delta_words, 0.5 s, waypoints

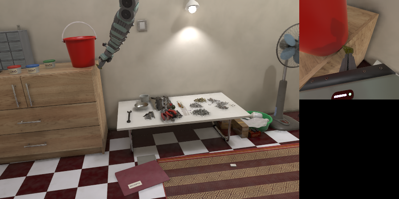R -428 364 1829, -60 73 34, 50 0 87, 2. Base. Camera 1065, -2 34 94, 100 6 0

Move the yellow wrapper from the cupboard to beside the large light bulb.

R right 2 up 32 tipaway 1 cw 13 close 1 B500500500
